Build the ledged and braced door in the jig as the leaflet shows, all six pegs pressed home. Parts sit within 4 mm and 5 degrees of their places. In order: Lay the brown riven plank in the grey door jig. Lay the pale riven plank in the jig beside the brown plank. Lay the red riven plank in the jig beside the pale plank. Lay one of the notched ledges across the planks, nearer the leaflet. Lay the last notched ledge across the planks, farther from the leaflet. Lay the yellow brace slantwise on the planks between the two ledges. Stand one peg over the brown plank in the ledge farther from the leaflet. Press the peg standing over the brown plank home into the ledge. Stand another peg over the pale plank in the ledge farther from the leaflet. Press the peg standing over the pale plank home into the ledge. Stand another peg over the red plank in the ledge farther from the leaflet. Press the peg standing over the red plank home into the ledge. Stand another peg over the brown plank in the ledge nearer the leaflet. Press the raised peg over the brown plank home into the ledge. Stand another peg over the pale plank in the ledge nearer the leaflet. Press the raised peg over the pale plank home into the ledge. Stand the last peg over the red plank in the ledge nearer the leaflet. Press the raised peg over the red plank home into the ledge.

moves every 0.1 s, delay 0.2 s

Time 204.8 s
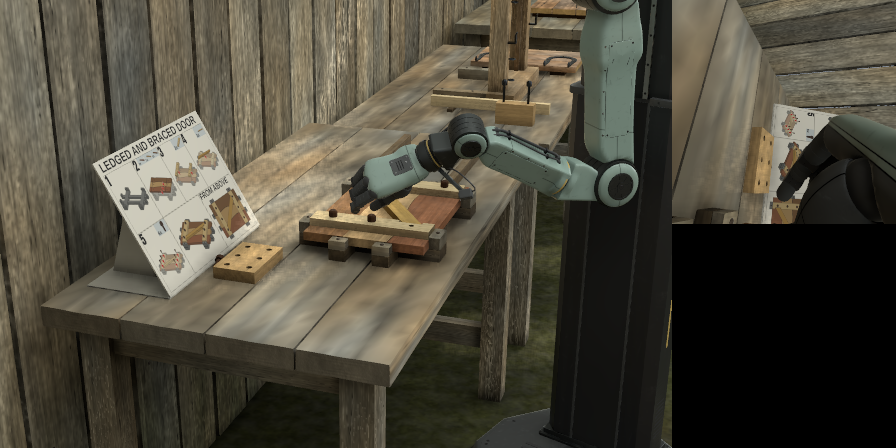C521 R508682746457569558416493447014t519533649i521579650m508553589r487548580e630672755

B549500504
B543500503
B535500503
B525500502
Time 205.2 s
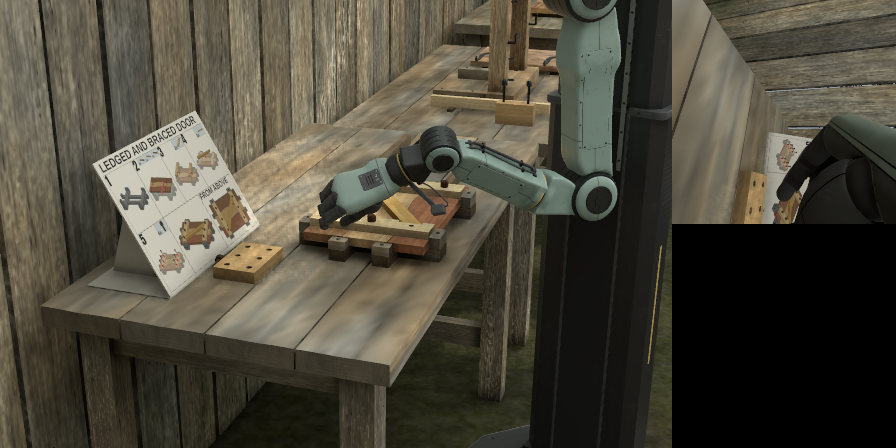C521 R492683725457569558416493446014t519533649i521579650m508553589r487548580e617672738

B515500501
hold
hold
hold
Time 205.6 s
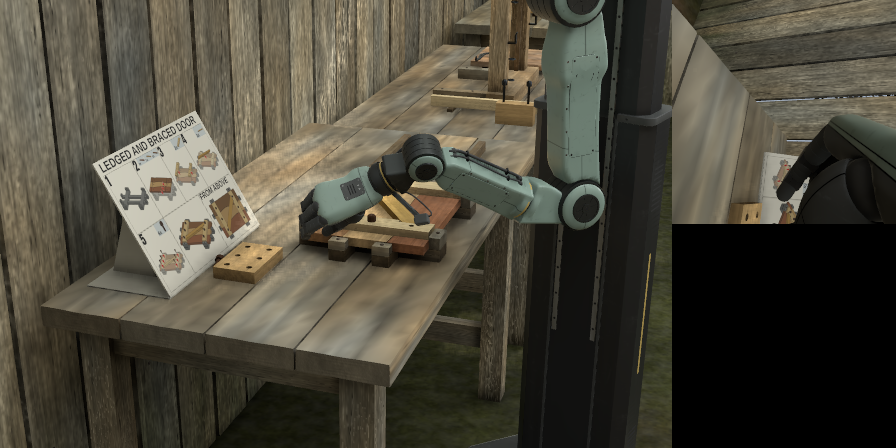C521 R488683718456569558416493445014t519533649i521579650m508553589r487548580e612672732

hold
hold
hold
hold
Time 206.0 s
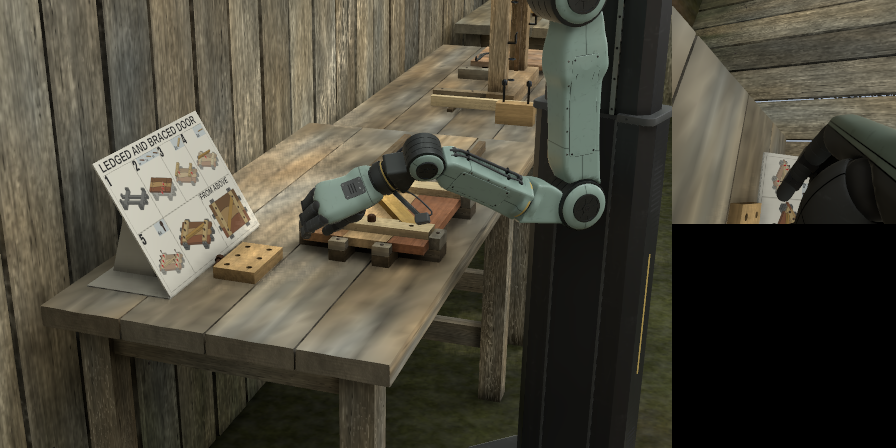C521 R488682718456569558416493445014t519533649i521579650m508553589r487548580e612672732

R499500501
R494501505499498499500t500496500i499503500
R488503509498495498500t500493500i499507500
R481505515496493498500t500490500i499510500
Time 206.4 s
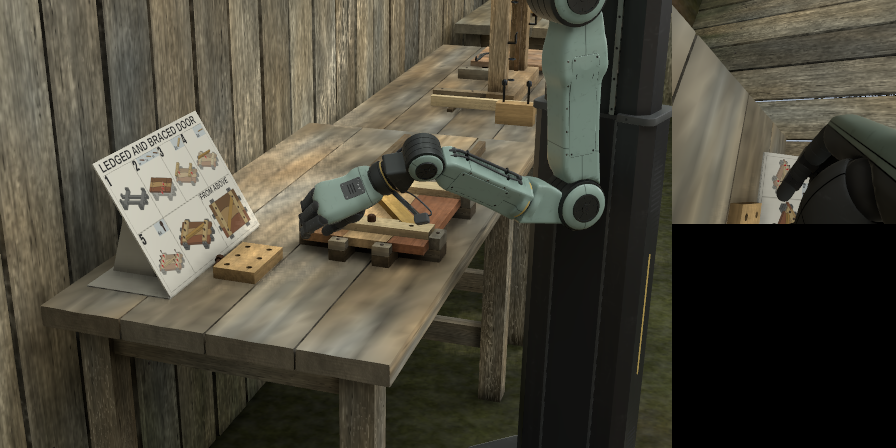C521 R488683719456569557417493445014t519533649i521580650m508553589r487548580e612672731

R475507520495491497500t500489500i499511500
R471507524494489496500t500489500i500511500
R469507525494488495500t500491500i500509500
R467508526494488495500
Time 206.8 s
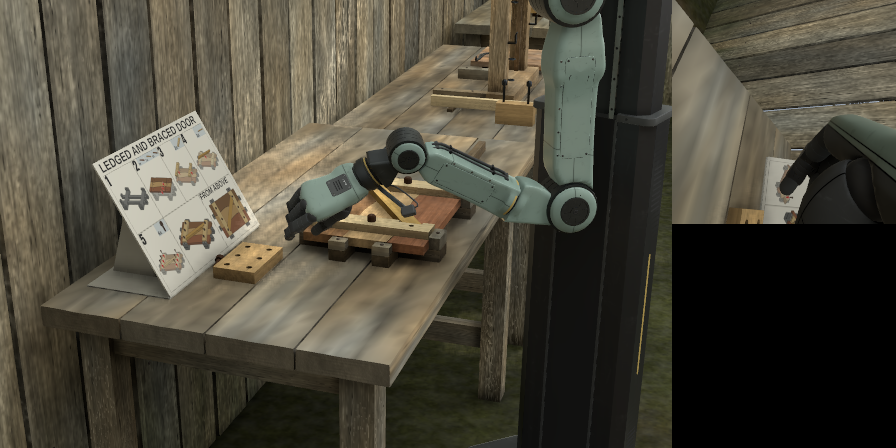C521 R478685726453575548424493436032t519521649i519592650m508553589r487548580e603673728

R464509528494487495500
R462509529494486494500
R462509529494486493500
R464509528495487493500
